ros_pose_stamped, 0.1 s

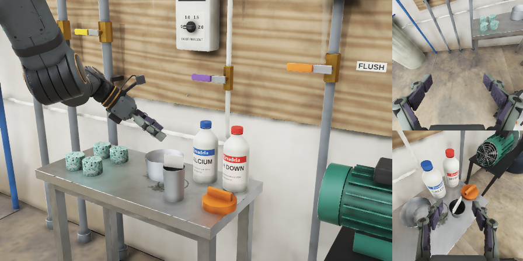R 480 -511 212, -2 -77 -64, -100 3 0, 66. L 438 267 268, 73 -39 -56, -59 -78 -22, 106. Camera -562 -393 543, 93 -20 -30, -21 -98 0
right_pose: {position: {x: 0.4802, y: -0.5113, z: 0.2119}, orientation: {x: 0.631, y: -0.651, z: 0.294, w: 0.304}}
right_gripper: {position: 0.0659}
left_pose: {position: {x: 0.4380, y: 0.2670, z: 0.2682}, orientation: {x: 0.819, y: -0.327, z: 0.468, w: 0.054}}
left_gripper: {position: 0.1060}

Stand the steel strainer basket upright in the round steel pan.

right_pose: {position: {x: 0.4801, y: -0.5115, z: 0.1835}, orientation: {x: 0.631, y: -0.651, z: 0.294, w: 0.304}}
left_pose: {position: {x: 0.4380, y: 0.2667, z: 0.2398}, orientation: {x: 0.819, y: -0.327, z: 0.469, w: 0.054}}
